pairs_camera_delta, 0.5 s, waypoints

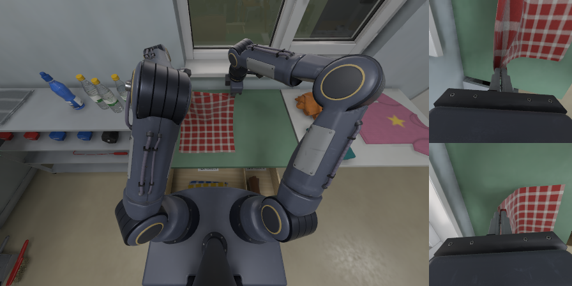R 90 -239 686, 0 23 97, 0 97 -23, 2. L -191 -233 697, 0 23 97, 0 97 -23, 2. Base. Head 0 60. Camera 1481, 0 -50 -87

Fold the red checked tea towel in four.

R: position x=+0 y=-6 z=+51 rotation rx=-1.5 ry=-0.1 rz=+0.1 grip=-1 | L: position x=-1 y=-7 z=+51 rotation rx=-1.4 ry=+0.1 rz=+0.0 grip=-1 | base forward=+0 left=+0 turn_left=+0.0
